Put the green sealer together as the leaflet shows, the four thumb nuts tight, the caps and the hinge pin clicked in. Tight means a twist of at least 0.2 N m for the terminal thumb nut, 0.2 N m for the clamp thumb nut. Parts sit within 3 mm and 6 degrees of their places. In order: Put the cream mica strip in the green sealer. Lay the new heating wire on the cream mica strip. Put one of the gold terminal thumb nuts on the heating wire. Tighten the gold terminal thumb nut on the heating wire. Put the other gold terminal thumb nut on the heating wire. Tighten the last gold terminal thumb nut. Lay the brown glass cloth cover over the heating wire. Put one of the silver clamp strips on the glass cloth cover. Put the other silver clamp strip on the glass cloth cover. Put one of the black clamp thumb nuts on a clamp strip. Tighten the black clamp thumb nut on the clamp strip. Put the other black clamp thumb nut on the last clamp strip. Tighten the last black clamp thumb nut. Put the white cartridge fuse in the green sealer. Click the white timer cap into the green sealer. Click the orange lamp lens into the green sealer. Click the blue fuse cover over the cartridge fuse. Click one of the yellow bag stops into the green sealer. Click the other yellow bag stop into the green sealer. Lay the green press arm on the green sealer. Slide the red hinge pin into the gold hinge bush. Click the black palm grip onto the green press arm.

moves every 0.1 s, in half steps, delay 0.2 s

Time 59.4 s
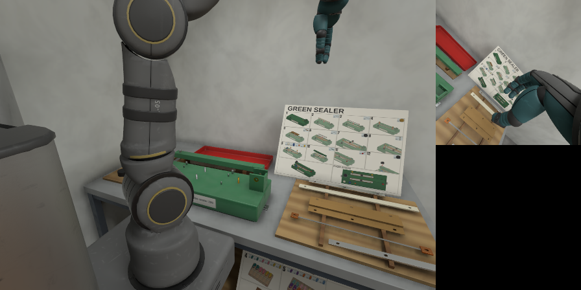C520 R554496381500600500545500589040t513513605i518565606m503566605e476481339

R567620534t500505499i500495499m500497499
R567622534t500498500i500501500m500499500
R567622534502502499500
R567620534
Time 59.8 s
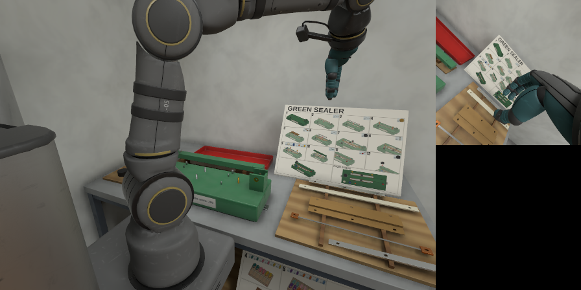C520 R565515386500600501545499589030t513519604i518560605m503562605e481482342

R566620535i500501500
R567620537501500497500
R567620537502500496500
R567622534
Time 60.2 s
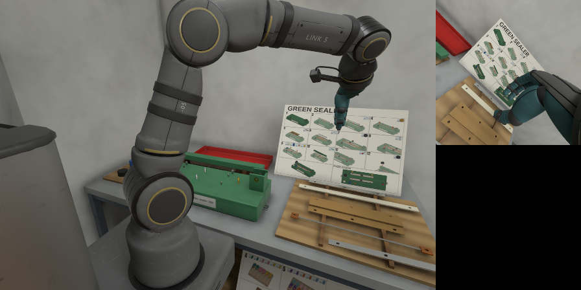C520 R576535392500600501546499589032t513518604i518562605m503562605e491485348

R567622534
R567622534502502499500
R567620534
R567620534
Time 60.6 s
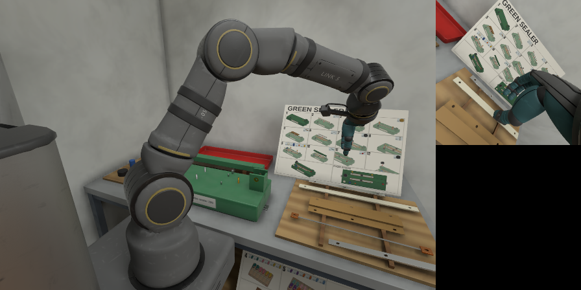C520 R587555397501600502545498589032t513517604i518561605m503562605e503492353

R565618533
R555606529
R542586523
R527554514
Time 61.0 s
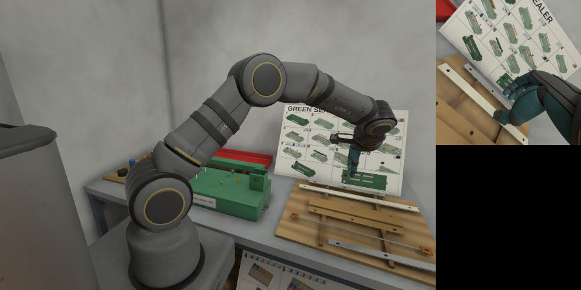C520 R598575403501600502546498589032t513517604i518561605m503562605e516505358

hold
R504508502
hold
hold
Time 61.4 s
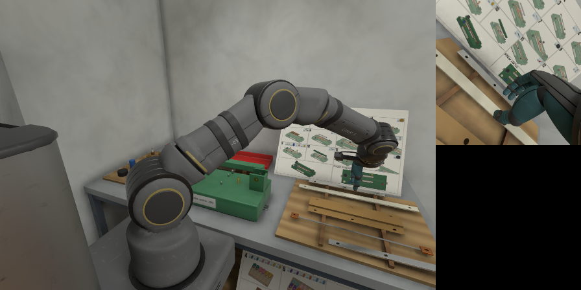C520 R603586406501600502546498589032t513517604i518561605m503562605e522514360

hold
R499524505502502499500
R498546508
R498562508
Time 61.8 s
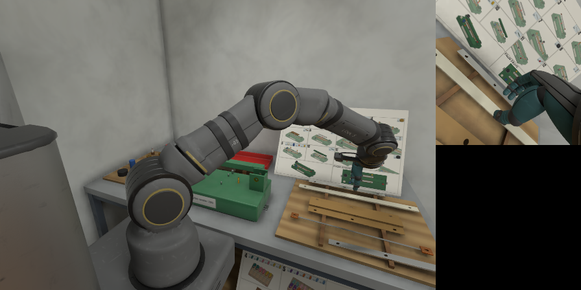C520 R603587406501600503546497589032t513517604i518561605m503562605e522514360

R499556505502500499500
R499540503
hold
hold
